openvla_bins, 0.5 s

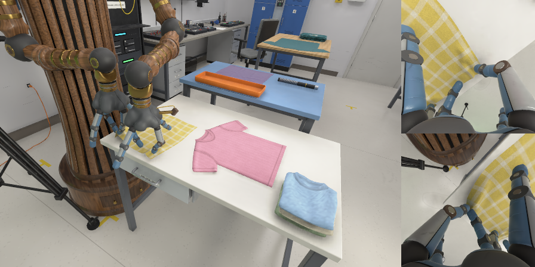R -346 -16 849, -6 82 57, 87 33 -37, 0, tips 0 -8 180, 128 0 172, 0 9 180, -116 0 177. L -207 50 787, -6 82 57, 87 33 -38, 46, tips 0 33 179, 140 0 163, 0 -33 179, -146 0 158. Base. Camera 1231, 6 -82 -57

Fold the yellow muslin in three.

128 128 128 128 128 128 0 128 128 128 128 128 128 128 128 128 128 128 128 127 135 133 128 128 128 60 128 128 128 130 128 127 128 128 128 128 128 128 128 128 128
